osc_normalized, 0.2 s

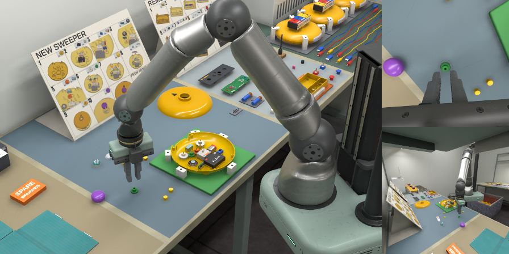R 442 -238 58, 0 0 -100, -100 -6 0, 15. Base. Camera 764 989 1112, -30 -76 -58, -93 37 0

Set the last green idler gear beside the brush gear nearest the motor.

[0.003, -0.001, -0.034, 0.000, 0.001, 0.011, 0.58, 0.000, 0.000, 0.000]
